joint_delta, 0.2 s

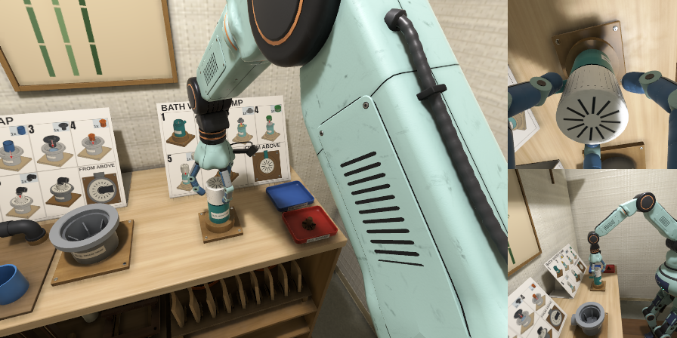R joints 4 31 88 0 55 -126, 538 -40 131, -1 -1 -100, -54 84 -1, 64, tips 0 -40 146, 35 20 146, -34 20 146. Torso joints 286. Base. Camera 64 162 550, 69 -45 -57, -53 -85 3

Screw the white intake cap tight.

R502500501505498236501t500501500i500500500m500500500 B500500500
